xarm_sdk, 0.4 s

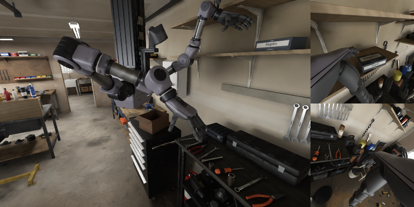R 487 -386 577, 0 0 -100, 100 0 0, 96, tips 15 -12 123, 26 105 124, 5 106 125, -16 106 122, -40 102 103. L 632 147 983, 45 -39 -81, -80 -58 -17, 96, tips 15 37 107, 29 -132 105, 5 -133 105, -19 -133 102, -45 -125 81. Base. Camera 600 -847 840, -43 85 -31, 90 44 -3
right.set_servo_cartesian([487.0, -386.1, 577.3, -179.9, 0.0, 90.0])
right.set_gripper_position(850)
right.move_thumb(15.0, -12.0, 123.1)
right.move_index(25.9, 105.4, 124.4)
right.move_middle(5.0, 106.3, 125.3)
right.move_ring(-16.1, 106.2, 121.7)
right.move_little(-39.7, 102.0, 103.2)
left.set_servo_cartesian([631.6, 146.7, 983.4, -168.4, -34.7, -60.8])
left.set_gripper_position(850)
left.move_thumb(14.8, 37.5, 106.7)
left.move_index(29.0, -132.2, 104.8)
left.move_middle(5.0, -133.1, 105.2)
left.move_ring(-19.0, -133.1, 101.5)
left.move_little(-45.0, -125.2, 81.4)
base.move(0.0, 0.0, 0.0)

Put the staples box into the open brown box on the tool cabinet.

right.set_servo_cartesian([486.9, -386.1, 577.4, -180.0, 0.0, 90.0])
left.set_servo_cartesian([631.4, 146.7, 983.2, -168.4, -34.6, -60.8])
left.move_thumb(14.9, 37.8, 106.4)
left.move_index(28.8, -131.7, 104.9)
left.move_middle(5.0, -133.1, 105.1)
left.move_ring(-18.5, -133.3, 101.3)
left.move_little(-44.8, -125.0, 82.0)
base.move(74.7, -24.9, 2.9)
